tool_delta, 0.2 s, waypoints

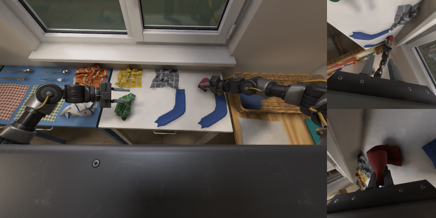R 250 693 497, -61 65 46, 52 76 -39, 12. L -176 548 337, 89 41 21, 9 -60 80, 38. Base. Head 0 64. Camera 1538, 0 90 43, 100 0 0

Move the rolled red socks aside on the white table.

R499497523501500500496 L500501500500500515500 B500500500
